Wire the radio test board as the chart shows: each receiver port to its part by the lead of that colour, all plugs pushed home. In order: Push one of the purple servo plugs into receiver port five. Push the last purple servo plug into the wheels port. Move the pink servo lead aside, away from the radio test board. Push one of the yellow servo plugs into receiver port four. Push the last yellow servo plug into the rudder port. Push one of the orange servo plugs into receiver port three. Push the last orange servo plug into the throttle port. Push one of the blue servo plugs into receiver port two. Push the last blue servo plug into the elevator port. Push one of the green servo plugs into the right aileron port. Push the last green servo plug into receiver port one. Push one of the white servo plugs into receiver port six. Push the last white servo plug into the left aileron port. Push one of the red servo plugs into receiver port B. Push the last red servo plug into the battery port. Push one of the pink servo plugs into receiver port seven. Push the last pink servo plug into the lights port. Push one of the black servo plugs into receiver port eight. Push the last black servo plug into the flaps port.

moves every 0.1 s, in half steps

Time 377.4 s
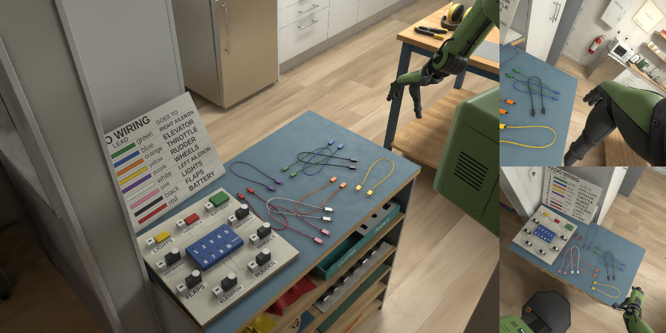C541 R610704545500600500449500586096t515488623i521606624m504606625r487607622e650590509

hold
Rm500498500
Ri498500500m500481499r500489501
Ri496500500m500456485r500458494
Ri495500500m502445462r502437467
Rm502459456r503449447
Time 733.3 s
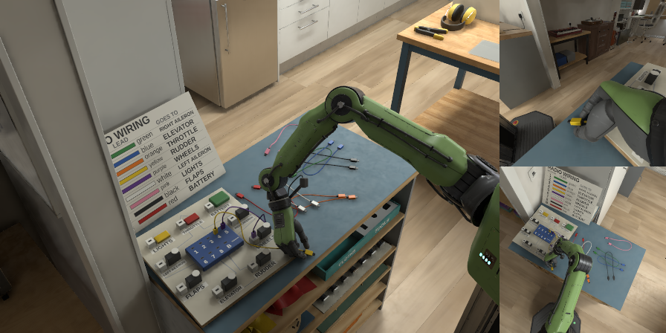C541 R528762455552585491468510406008t515530625i515563626m506543574r490540566e555667494

Rt500505500i501494500
Rt500505500i501494500
Rt500504499i500495499
Rt500509497i501490497m500500498r500500498
Rt501514496i502486495m500500497r500500497
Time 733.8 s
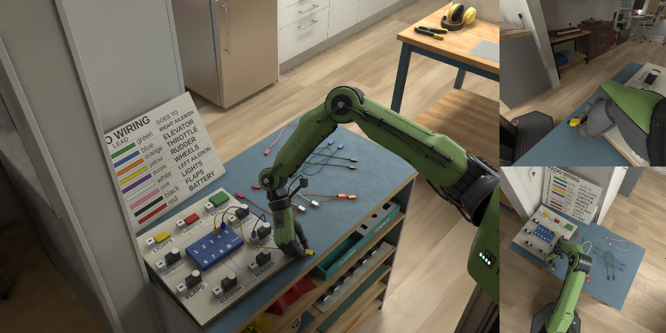C541 R528762455552585491468510406003t515533625i516558626m506543574r490540566e555667494

Rt501511497i502490497m500500497
Rt501508498i501493498m500500497r500500497
R500494500498500500500m500500497r500500497
R500490500498500498500m500500497
R500482500497500496500m500500497r500501498
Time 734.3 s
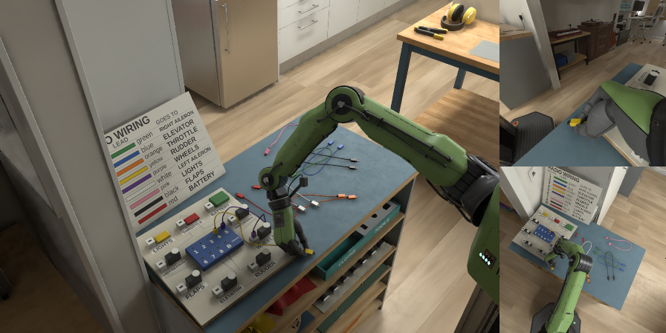C541 R528761455553584491468509406002t514534625i516558626m506544569r490540561e555667494

R500478500497498494500
R500472500495498495500
R500470500495498495500
R500478500
hold
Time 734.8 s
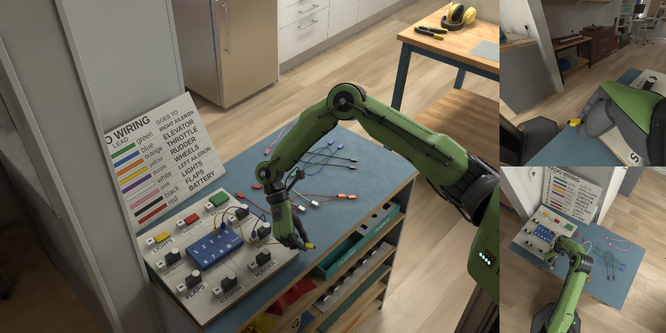C541 R528755455556582488470507405002t514534625i516558626m507544567r490541560e556666495

R502498500500500498500
hold
hold
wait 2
R500496498
R500484498e500484500
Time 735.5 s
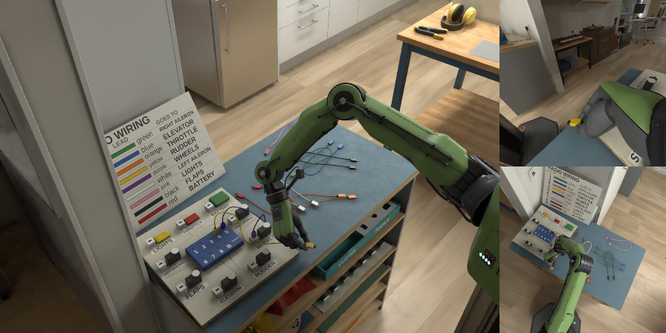C541 R528754455557581488470507405002t514534625i516558626m507544567r490541560e556666495

R500468500e500468500
R502456500e500456500
R502458500e500456500
R502470500e500468500
hold
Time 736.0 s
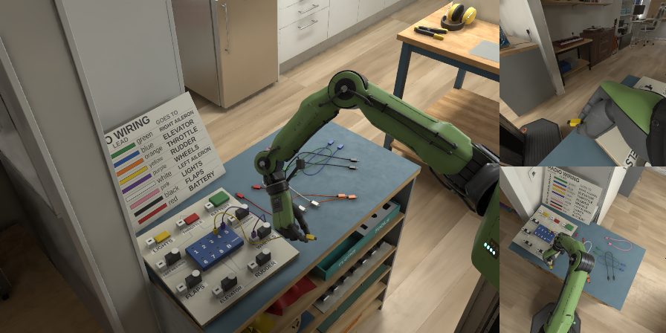C541 R528745455557581488470507405002t514534625i516558626m507544567r490541560e556657495

hold
hold
hold
R498484500498498498500
R498468500495498495500t501511497i502490497r500501499
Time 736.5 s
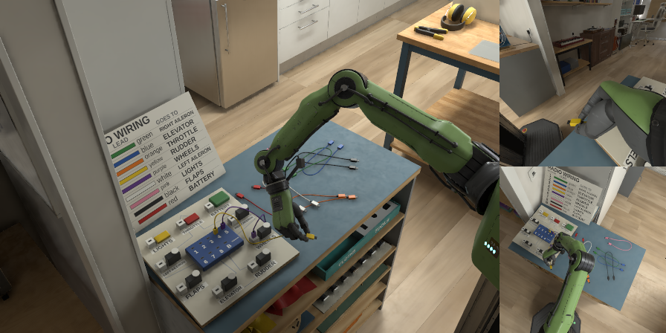C541 R528744455557581488471507405002t514534625i516558626m507544567r490541560e556656495

R498450500493496493500i502489496m500501498r500501498
R500440500492496491500m500500497r500501498
R500434500492496491500m500500497r500501498
R500438500494496491500t502512497m500500498r500501498
R502460500m500501498
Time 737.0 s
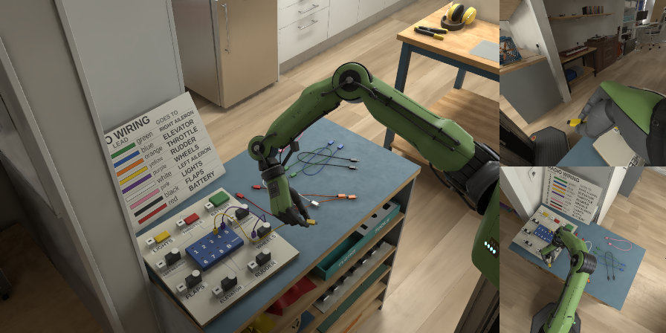C541 R528729455563576485474502403002t514534625i516557626m507544564r490543557e558652496

hold
hold
R500500500500500500500
B500500502
B500500511
B500500528
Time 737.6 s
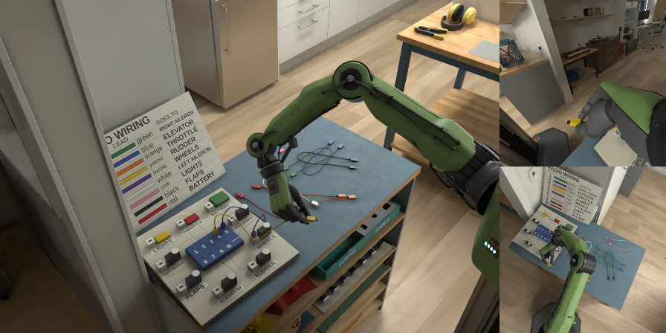C541 R528728454564575486476502403002t514534625i516557626m507545563r490543556e558652495

B500500544
R499500496 B500500549
B500500540
B500500522
hold
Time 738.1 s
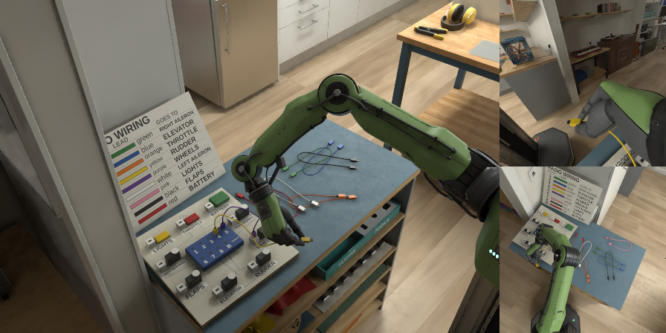C541 R523728436566575495489503401002t514534625i516557626m507545563r490543556e547652481

hold
R500500502
hold
hold
hold
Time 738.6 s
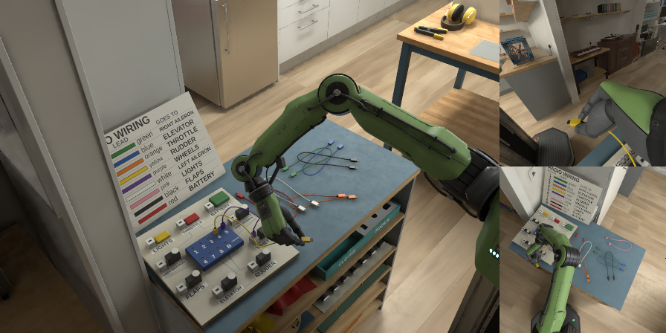C541 R523728437566575494489502401002t514534625i516557626m507545563r490543556e547652481

R476498501506502509500
R449498500512502520500t503512496i501490497
R438498496510498529500
R446502496503494534500
R459506500492494534500
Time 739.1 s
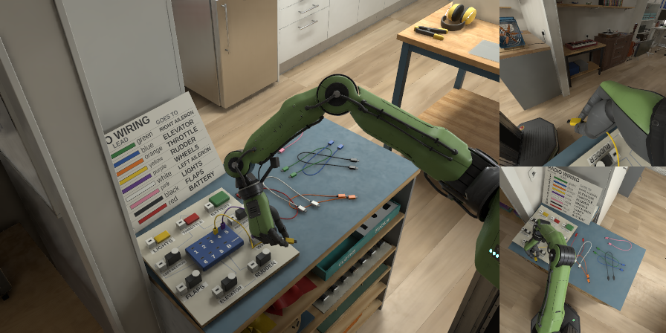C541 R513728437554584499488506401002t515535625i516558626m507545563r490543556e545649477

R471508506484498532500
R481510508479502529500
R487510507475506527500
R488512500474510525500
R489516496476514525500
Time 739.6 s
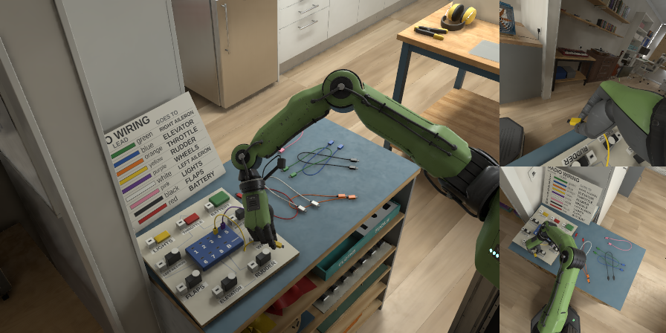C541 R506730438529594484488487402002t516535625i516558626m507545563r490543556e551653488

R485522487481516526500
R484524479483518528500
R480526471489520529500
R478528470495522527500t500512497i502487496
R478528470501524528500t501514496i503485495
